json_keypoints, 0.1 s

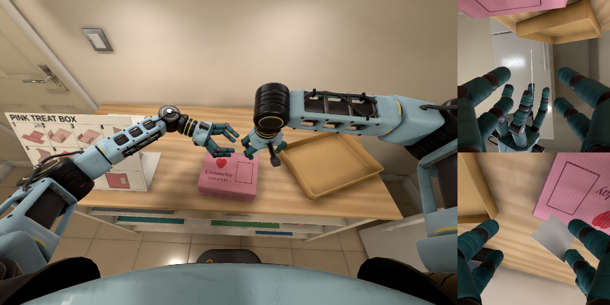R 435 -108 207, 27 -12 -95, -17 97 -17, 69, tips 19 -43 131, 19 42 131, -19 43 131, -19 -43 131. L 471 -9 180, -21 -92 -33, 96 -26 9, 46, tips 19 31 131, 19 -31 131, -19 -31 131, -19 31 131. Base. Head 0 54. Camera 127 0 617, 58 0 -81, 0 -100 0
{"right": {"points": [402.0, -93.4, 321.4, 442.3, -150.8, 214.4, 427.0, -64.8, 199.3], "thumb": [18.7, -42.5, 131.1], "index": [18.6, 42.3, 131.0], "middle": [-18.6, 42.9, 131.3], "ring": [-18.6, -42.5, 131.1]}, "left": {"points": [497.1, 101.5, 220.0, 503.2, -17.0, 182.7, 439.7, -0.2, 177.1], "thumb": [18.9, 31.2, 130.9], "index": [18.6, -30.8, 130.7], "middle": [-18.6, -30.7, 131.0], "ring": [-18.6, 30.8, 131.1]}, "base": [0.0, 0.0, 0.000], "head": [0.001, 0.950]}

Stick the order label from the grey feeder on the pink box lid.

{"right": {"points": [402.0, -93.4, 321.3, 442.4, -150.9, 214.4, 427.0, -64.7, 199.2], "thumb": [18.7, -42.4, 130.9], "index": [18.6, 43.3, 131.0], "middle": [-18.6, 42.8, 131.3], "ring": [-18.6, -42.9, 131.1]}, "left": {"points": [493.9, 85.9, 216.7, 494.2, -30.8, 177.0, 439.7, -15.8, 173.0], "thumb": [18.9, 26.4, 130.9], "index": [18.6, -26.9, 130.7], "middle": [-18.6, -25.8, 131.0], "ring": [-18.6, 25.8, 131.1]}, "base": [0.1, 0.0, 0.000]}
